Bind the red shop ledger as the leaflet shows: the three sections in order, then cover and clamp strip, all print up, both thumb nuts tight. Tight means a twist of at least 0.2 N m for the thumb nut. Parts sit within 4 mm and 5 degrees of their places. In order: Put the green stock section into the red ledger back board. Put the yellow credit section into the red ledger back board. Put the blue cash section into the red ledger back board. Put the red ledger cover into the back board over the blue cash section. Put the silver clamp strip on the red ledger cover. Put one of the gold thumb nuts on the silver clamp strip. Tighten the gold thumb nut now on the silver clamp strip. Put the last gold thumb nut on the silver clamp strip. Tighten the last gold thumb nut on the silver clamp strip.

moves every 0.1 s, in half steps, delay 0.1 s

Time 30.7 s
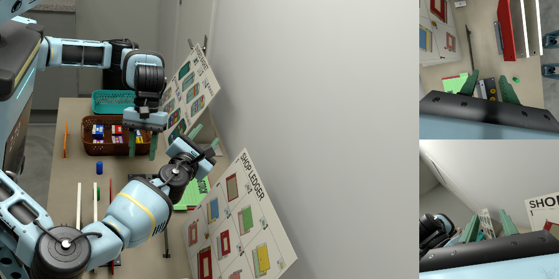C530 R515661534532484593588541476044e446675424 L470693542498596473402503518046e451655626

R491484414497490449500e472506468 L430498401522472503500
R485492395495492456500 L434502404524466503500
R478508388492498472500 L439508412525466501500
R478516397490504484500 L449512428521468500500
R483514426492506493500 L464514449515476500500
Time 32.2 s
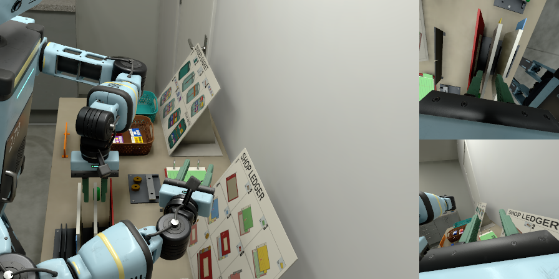C530 R510662499521483596598500478044e432673407 L449707511500600500402500481030e458655587

L499544502
L497530501
L500514500
R500500500
hold
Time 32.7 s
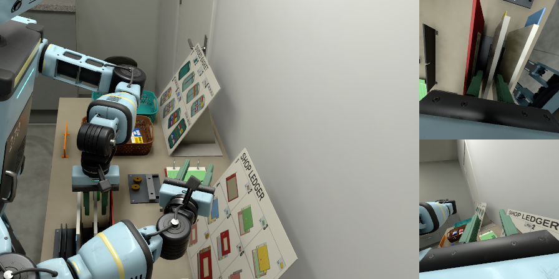C530 R509662499521483596598500478044e431673407 L450714511500600500402500481030e457659588

L500500500500500500470
hold
hold
hold
hold
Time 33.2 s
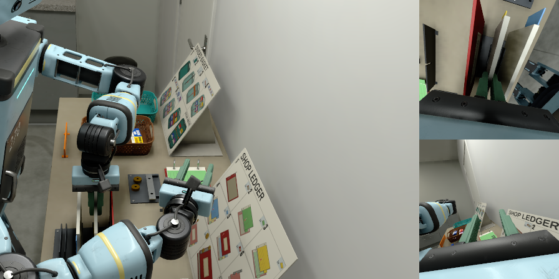C530 R509662499521483596598500478044e431673406 L450714511500600500402500481008e457659588

hold
L500470500
L500436500e507460498
L501404498
L500384500
L500372500
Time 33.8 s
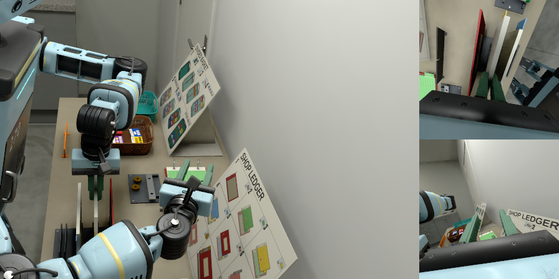C530 R509662499521483596598500478044e432673406 L450695511500600500402500481008e459648587

L505374504e500404500
L528384517494504500500e498408527
L560398536487508500500e497446556
L602430563479514500500e498490587
L631458583473516500500e494516605
